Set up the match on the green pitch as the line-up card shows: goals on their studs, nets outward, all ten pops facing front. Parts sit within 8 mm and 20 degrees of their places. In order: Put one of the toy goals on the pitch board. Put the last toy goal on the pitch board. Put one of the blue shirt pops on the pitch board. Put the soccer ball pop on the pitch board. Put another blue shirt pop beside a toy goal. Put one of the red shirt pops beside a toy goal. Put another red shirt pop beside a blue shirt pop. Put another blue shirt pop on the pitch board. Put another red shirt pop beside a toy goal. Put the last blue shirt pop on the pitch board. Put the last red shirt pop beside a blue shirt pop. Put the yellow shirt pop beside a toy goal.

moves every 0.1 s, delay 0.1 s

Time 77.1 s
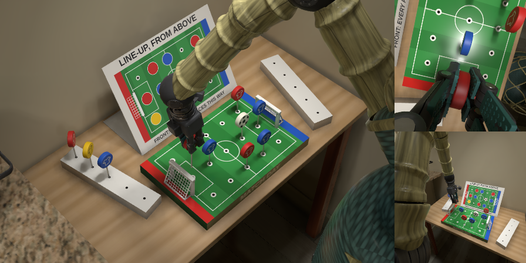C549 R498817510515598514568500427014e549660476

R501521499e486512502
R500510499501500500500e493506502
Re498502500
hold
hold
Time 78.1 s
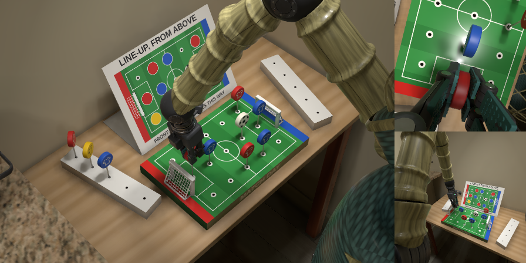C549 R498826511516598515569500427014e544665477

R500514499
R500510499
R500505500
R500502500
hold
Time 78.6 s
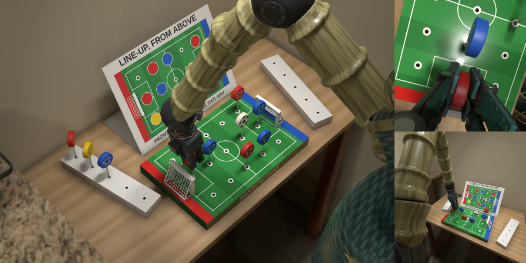C549 R497831511516598515569500427014e539669477

hold
hold
R500499500500500500521
hold
hold
hold
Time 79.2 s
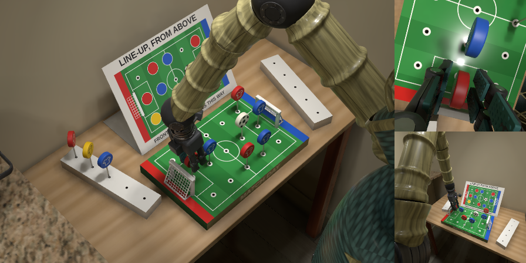C549 R497831511516598515569500427035e539669477

R500495499
R501486500
R498474500500499500500
R494464499e522480500
R481466499500499500500
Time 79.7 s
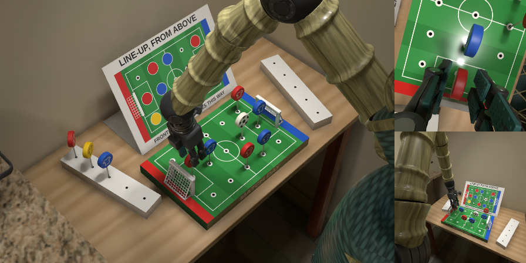C549 R496821510515598515569500428035e546663476

R465478501499498500500
R452491500499498500500
R448499500500498500500
R448501499500497501500e478522504
R449502499e479524507
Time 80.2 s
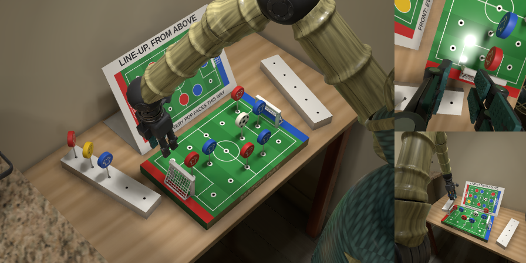C549 R472815510515598515572500431035e540669477

R449503501500498501500
R449504500500497501500
R450504499500497501500
R454503499500498501500
R463502500500499501500e484523504
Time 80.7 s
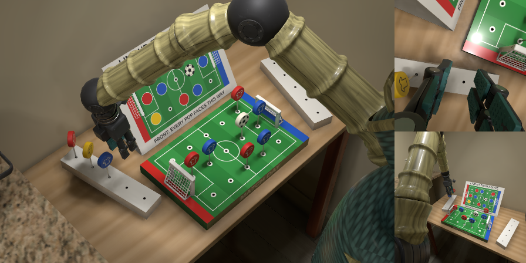C549 R445816510514598515575499434035e527684478

R474502500500499501500e490517505
R485501501e494510502
R494500500500499501500e498503500
hold
hold
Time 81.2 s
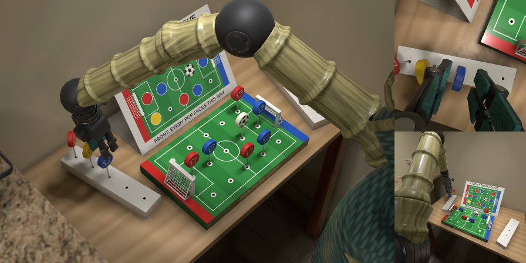C549 R437817510513598514576500435035e523689479

hold
R501506499500501500494
R501512498
R501519498500501500500
R500523499
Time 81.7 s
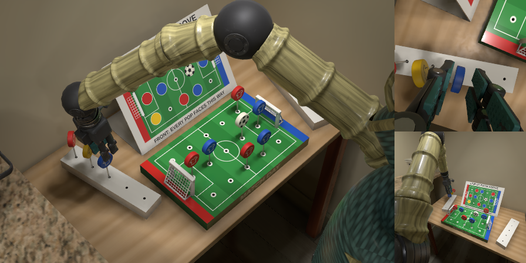C549 R437822510513598514575500434029e522691479

R500524500500501500500
R500521500
R501515499
R500508500
R500503500
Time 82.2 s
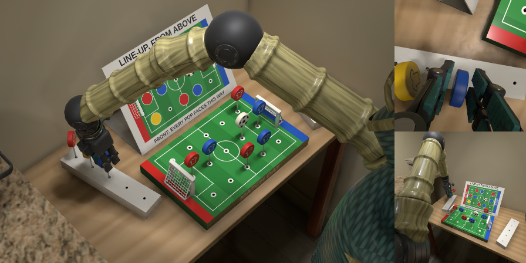C549 R437831510513598514575500433029e518697479

hold
R500500500500500500482
hold
hold
hold
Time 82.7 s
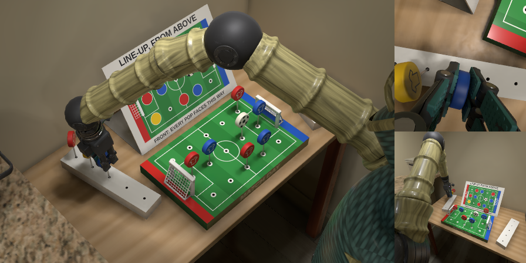C549 R437832510513598514575500433014e518697479

R500498500
R500490500e506493502
R501479500e510486502
R505466502
R511460505
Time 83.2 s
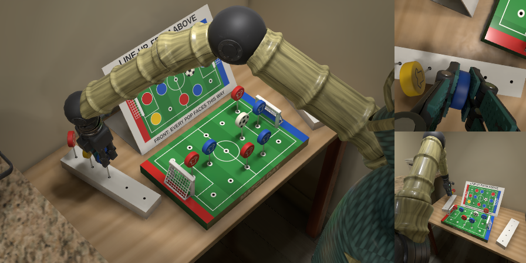C549 R438823511513598514575500433014e522692479

R525468514500501500500
R539480522499502500500e528471514
R545490526499502500500e530475520
R546495527
R546498526499501500500
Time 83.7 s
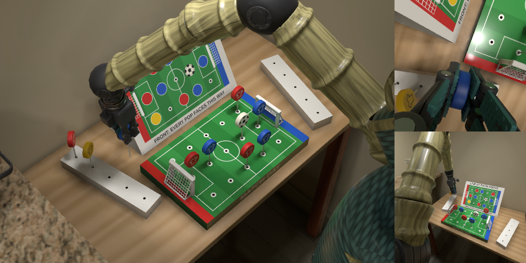C549 R458813522512598513573500432014e537677486

R546498525499502500500
R547499526e527484517
R547499527500502500500e528486518
R546499526e528487517
R546499525e528488517
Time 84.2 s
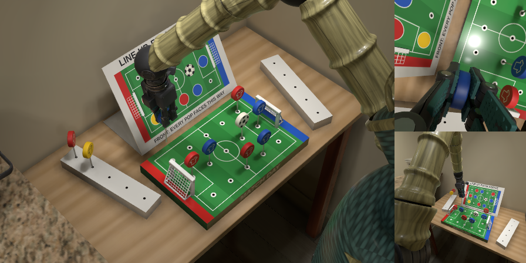C549 R484813537511599512571500430014e552668495

R546500525500501500500
R545504526499502500500
R540512523
R532520518500501500500
R518522509e499509512
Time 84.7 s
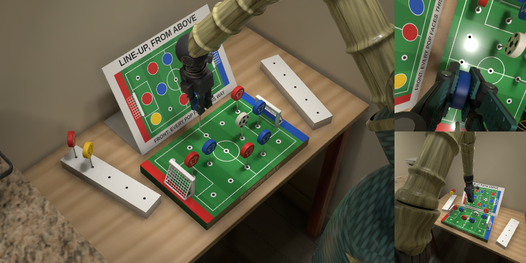C549 R507818549511599511569500428014e563666504

R506518502500501499500e494510508
R500510500
hold
hold
hold
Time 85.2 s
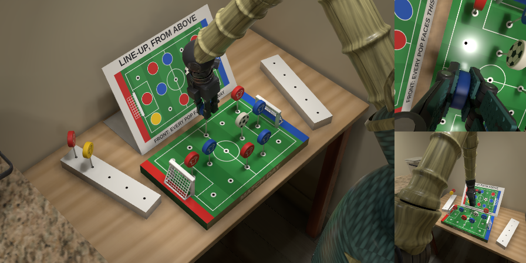C549 R509823550512599511569500427014e562669507

R500502500
R500505500
R500508500
R500512500
R500515500
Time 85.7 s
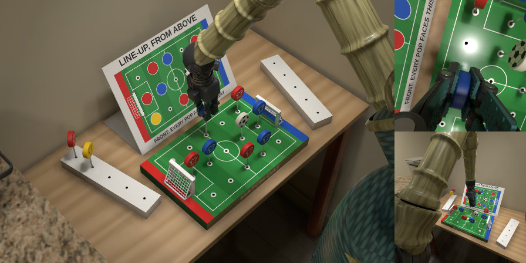C549 R509826550512599511569500427014e560671507

R500515500
R500510500
R501505499
hold
R500500500
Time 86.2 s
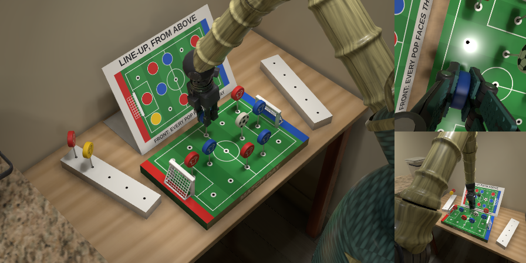C549 R509831550512599511569500427014e557674508

hold
hold
R500500499500500500521
hold
hold
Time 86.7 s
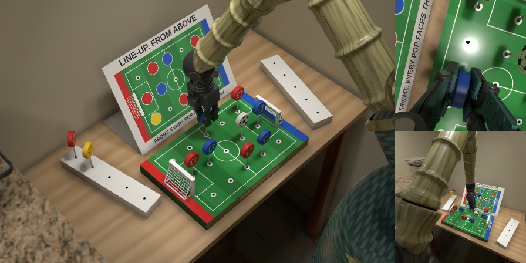C549 R509832550512599511569500427034e557674508

hold
R500498500
R500489500
R499479500e513487497
R495468498500497500500e517483495
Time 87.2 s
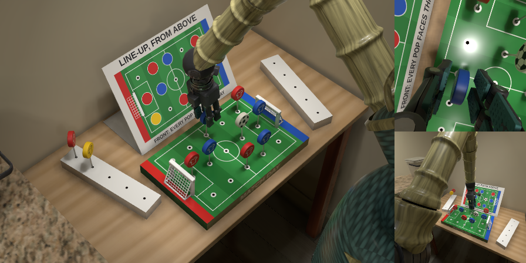C549 R508827550512599511569500427035e559671507

R487462497500494500500e516482491
R470471493501492500500e502492491
R455484490501490499500
R448495489500488499500
R447500488500487500500
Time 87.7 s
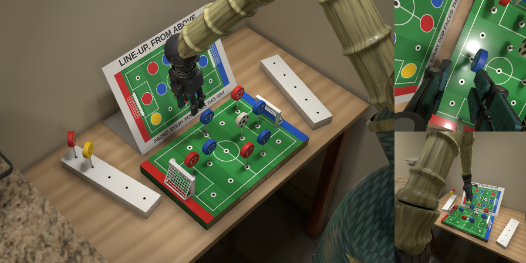C549 R490814547510599513580500440035e558669503

R448501488500488500500e476518498
R448501488500488500500e476520499
R448502489501488501500e476520498
R448503489501488501500
R448502488501488501500
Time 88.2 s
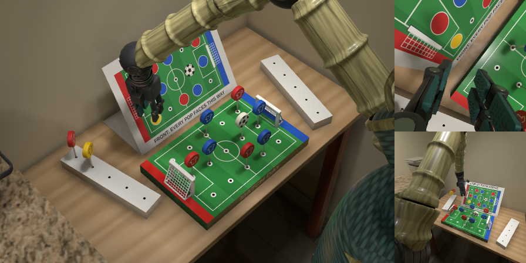C549 R461815540508598516592499460035e544680502

R448502488501487501500
R448502488500487500500
R448502489500488500500e476530497
R448502489501488501500e476531496
R449502489501488501500e476532493
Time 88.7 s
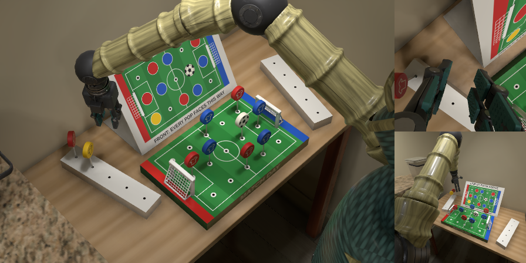C549 R432816534504598518599499483035e529696499

R451502489501489501500e477532492
R455502490501490501500
R466501493501492501500
R478501496501494501500
R490500498
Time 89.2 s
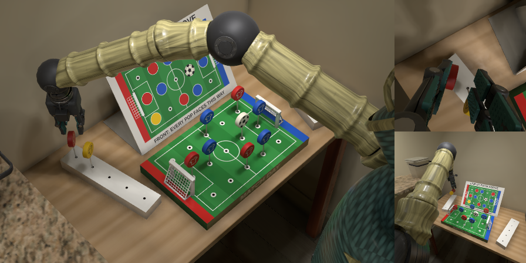C549 R411817530501598519600499500035e519711495

R498500499500499501500
hold
hold
R500506499500500500494
R500513499
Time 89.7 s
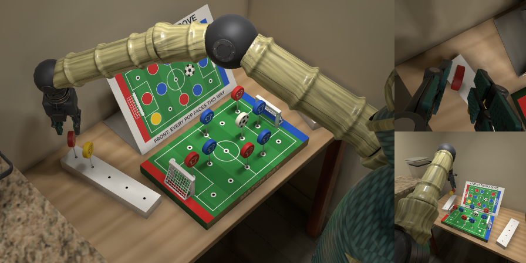C549 R411817529500598519600500501035e518712494

R500519500500501500500
R500522501
R500523500
R500521500
R500515500
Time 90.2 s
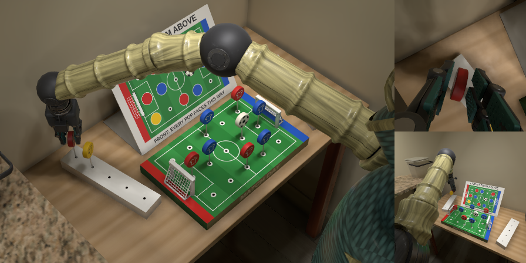C549 R411829529500598519600500500029e516719494

R501509500
R500503500
hold
hold
R501500499500500500482
hold
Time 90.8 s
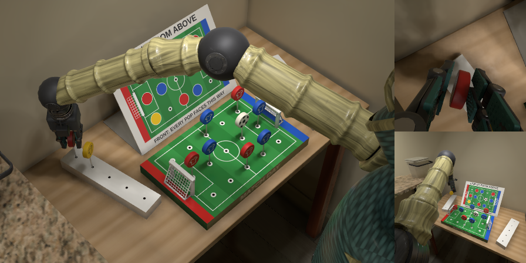C549 R411832529500598519600500500029e515720494

R500499500
hold
R500498500
R500490500e503495502
R500480500e505489502
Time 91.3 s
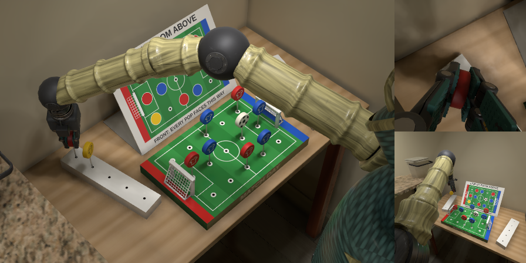C549 R411830529500598519600500500014e516719495

R500467500500502500500e506483499
R501458500500504500500e508477497
R506452500501507500500e509471495
R512453501501510500500e513467495
R525460502500511499500
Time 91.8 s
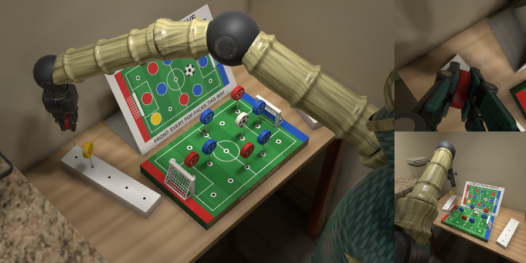C549 R413808530501598520599501490014e521705493

R536470503499511499500
R545485505500512499500
R550497505500512499500
R551505505500511499500e525470504
R550508505500511499500e524475505
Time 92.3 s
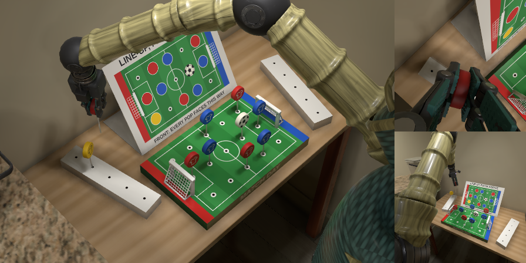C549 R435800532505598519596501471014e532687493

R551510505500512499500
R551510505500512499500
R550509505500511499500
R550509505500511499500e519482501
R550509505500512499500e519484502
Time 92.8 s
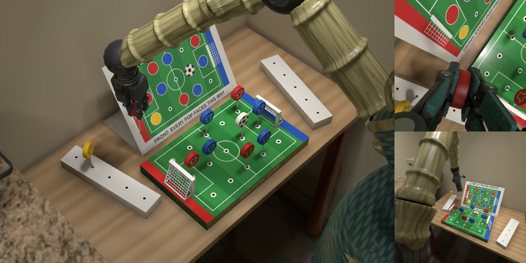C549 R465806535510598518586501449014e546672494

R550510505500512499500
R549512504500511499500
R547515504500511499500
R540521504500511499500
R530526503500509499500e497505505
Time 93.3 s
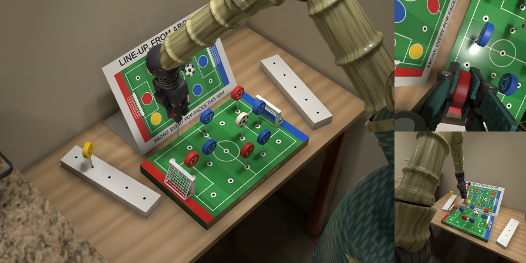C549 R491814537514598516573500431014e553666494

R516525501500506499500e493509506
R505519500
R501510499
hold
hold
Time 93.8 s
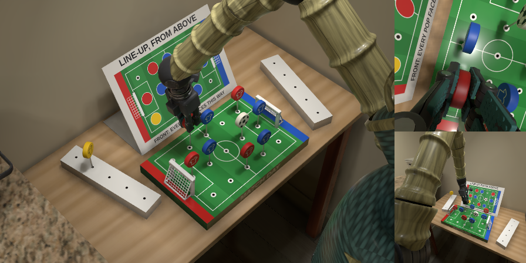C549 R496823538516598515569500427014e550670495

hold
R499500500
R498501500
R497503500
R498504500
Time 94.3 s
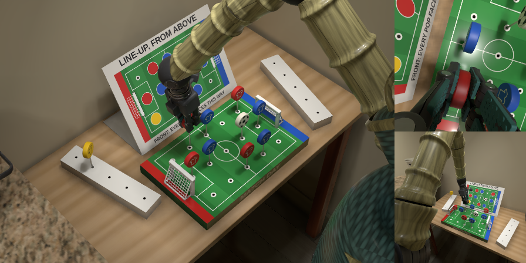C549 R495824538516598515569500428014e549671496

R499505499
R500505499
R501504500
R501504500
R500505500
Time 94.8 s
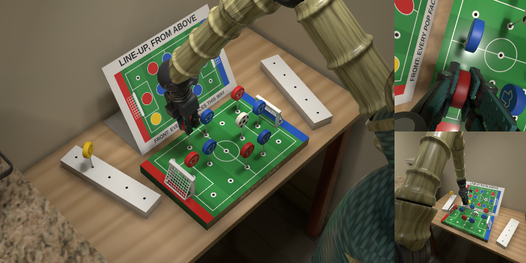C549 R495826538516598515569500428014e547672496

R500505499
R500505499
R500505500
R500504500
R500504500
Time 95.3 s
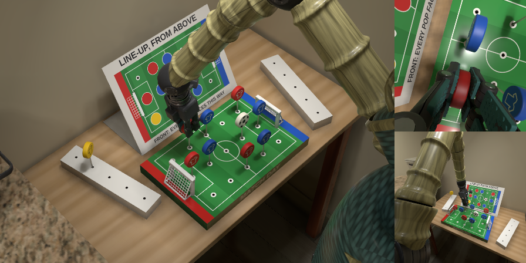C549 R495829538516598515569500428014e546674496

R500505500
R500505500
R500504500
R500503500
hold
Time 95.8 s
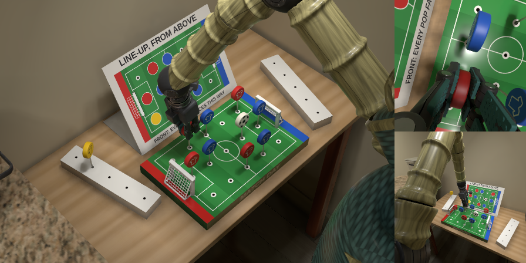C549 R495831538516598515569500428014e544675496

hold
hold
R500499500500500500521
hold
hold
R500500499
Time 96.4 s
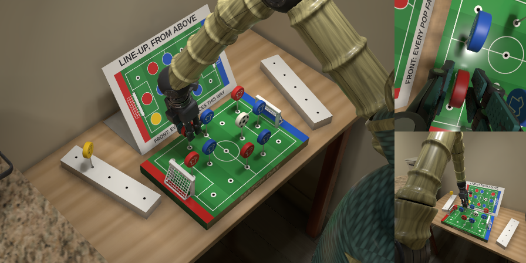C549 R495831538516598515569500428035e544676496

R500495499e504497501
R500485500e510491500
R498474499500499501500e514485497
R493464498500497501500e517480494
R481465494500494500500e511486493
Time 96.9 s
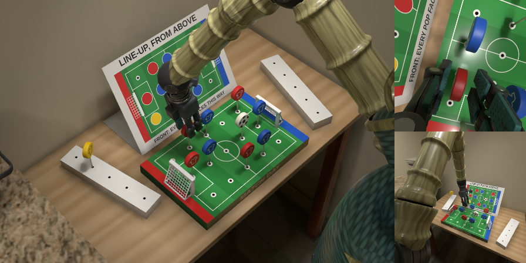C549 R494823538515598515570500428035e550669495

R464477490500492500500e498498494
R453490488500490500500e486510496
R449498487500490500500
R450501486499490500500
R450501486499489500500
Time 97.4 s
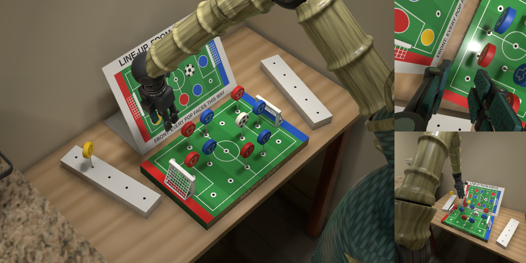C549 R475815533513598517580500440035e546672493

R450502487500489501500e479521499
R450503487500490501500
R450503487500490501500
R450502486500490501500
R452502487499490501500e480526498
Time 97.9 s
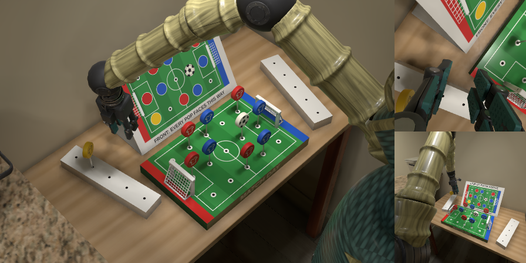C549 R444816525509598518591499458035e530687490

R455502488499490501500e481527499
R464502491500492501500e484523498
R474502493500494501500
R485500496
R495500499
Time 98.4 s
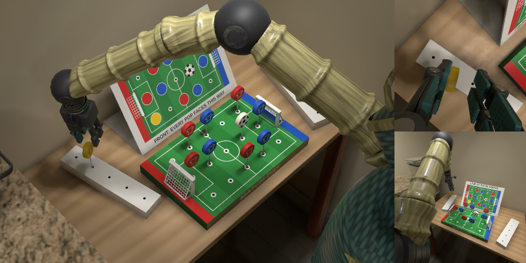C549 R424817519506598518596499472035e522699489

hold
R500500500
hold
R500503499500500500493
R501508499
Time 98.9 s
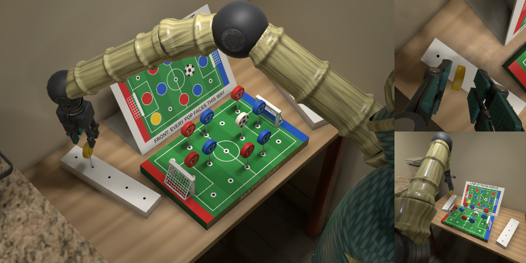C549 R424817519506598518596500472035e522699489

R501515499500501500500
R501521500
R500524500500501500500
R500522499
R500518499
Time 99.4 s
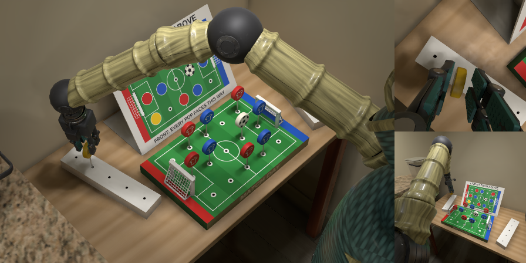C549 R424827519506598518596499471028e519705489

R500512500
R500506500
hold
hold
R500499500500500500483
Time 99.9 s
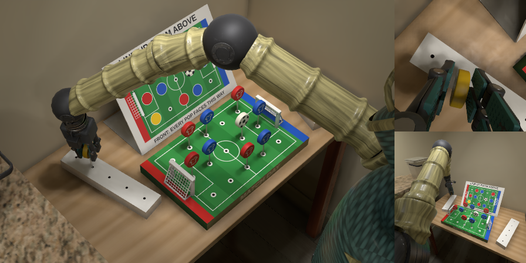C549 R424832519506598518596500471028e518707489

hold
hold
hold
R500498500
R500490500
R501479500e507487501
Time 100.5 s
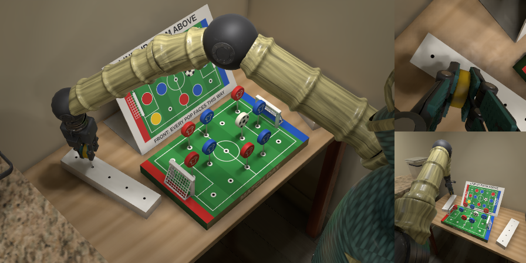C549 R424831519506598518596499471014e518706489

R502466499500501500500e511480501
R506458498500502500500e514473498
R519459494500504500500e519463495
R532464491500506500500e525457494
R541472489500507500500e528457493
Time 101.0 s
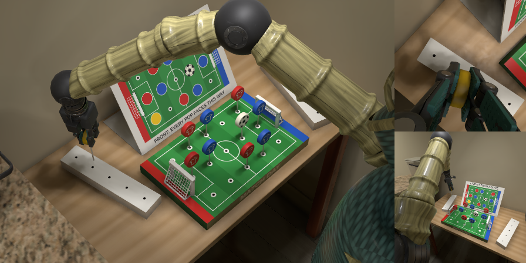C549 R430812517506598518594500467014e528688487

R547480488499507500500
R549485487499507499500
R549487486499507499500
R550488485499506499500e529468493
R550489486499506499500e530470494
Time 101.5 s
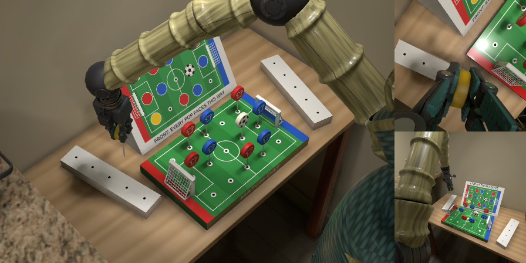C549 R455802510507598517589501455014e544667482

R550489487499507499500e530471491
R550489487499507499500e530472489
R550488486499507499500e531473488
R550489486499507499500e532475488
R550491487499507499500e532477488
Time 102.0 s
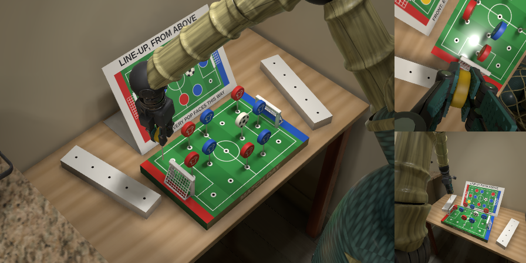C549 R483796503509599515583501444014e561651475

R550494487500506499500e530479488
R548504487500506499500
R544517487499507500500
R533533491499507500500
R520544495499507499500e473514500
